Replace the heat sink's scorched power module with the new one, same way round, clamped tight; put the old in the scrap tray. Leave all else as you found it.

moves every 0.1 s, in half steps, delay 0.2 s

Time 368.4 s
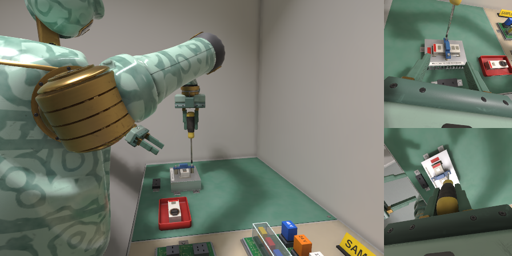C511 R500544465500600506597499526029e510485391 L468565466582556491489500401070e353528489

R500498500500384500500
R500498500500386500500
R499498498501384502500
R499500498501384502500
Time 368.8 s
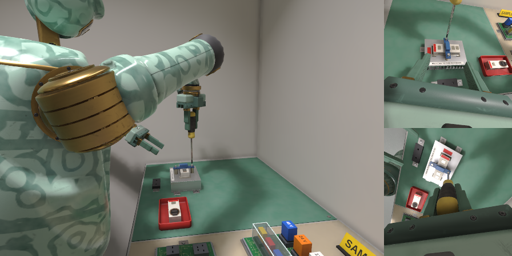C511 R500544465497600503542499591029e508486392 L468565466582556491489500401070e353528489

R499502498500392500500
R499508498500434500500
R499514498500484500500
R500512500500544500500
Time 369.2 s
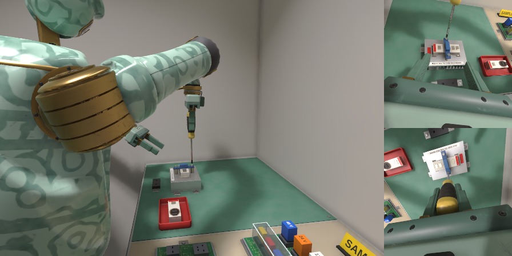C511 R500545465497600499472500596029e506487394 L468565466582556491489500401070e353528489

R500504500499590498500
R500504500499612498500
R500504500500618500500
R500504500500616500500
